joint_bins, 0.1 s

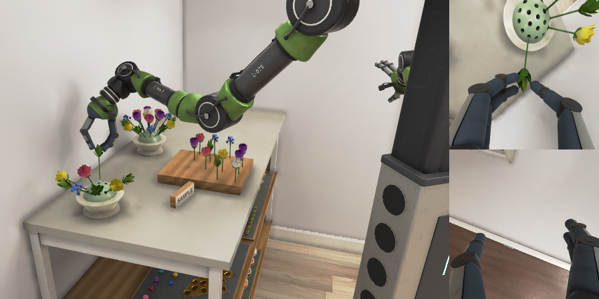R joints 17 -6 138 -12 -92 -19, 537 -380 1162, 94 -25 -22, 29 31 90, 126, tips 0 -75 146, 12 74 147, -12 74 147. L joints 37 36 67 -50 -82 -118, 514 693 1009, -13 21 -97, -21 95 24, 18, tips 0 19 145, 12 -17 147, -12 -16 146. Torso joints 708. Base. Camera -649 676 1471, 87 -30 -39, -31 -95 3

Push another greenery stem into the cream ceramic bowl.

128 128 128 128 128 128 255 128 128 128 128 128 128 128 128 128 128 126 130 128 128 128 6 128 128 128 128 128 128 128 128 128 128 128 128 128
